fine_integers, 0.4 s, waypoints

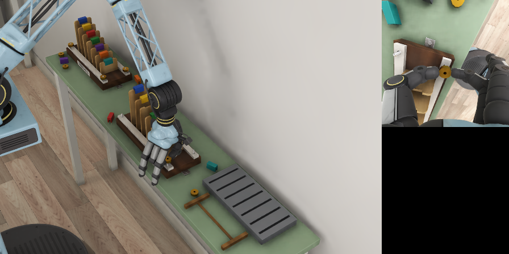R 542 -260 60, 0 0 -100, -95 -32 0, 22, tips 0 -24 157, 30 96 176, 0 21 159, -30 94 177. Base. Camera -60 -1420 1284, 40 66 -63, 86 -51 0
54156,-25985,6040,25566,-18253,56,2167,0,-2442,15706,3034,9608,17608,0,2054,15933,-3034,9412,17666,0,0,0

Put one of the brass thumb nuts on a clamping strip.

54156,-25985,4640,25567,-18254,70,753,0,-2001,15520,3034,9568,17627,0,1356,15611,-3034,9401,17674,-37,1,-4
